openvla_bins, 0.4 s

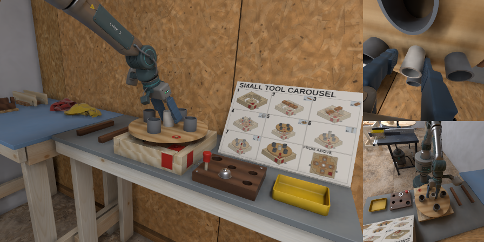R -63 -16 869, 27 76 60, -77 -20 60, 57. Camera 1182, 4 -96 -28

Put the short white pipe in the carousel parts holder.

129 130 129 129 128 127 48
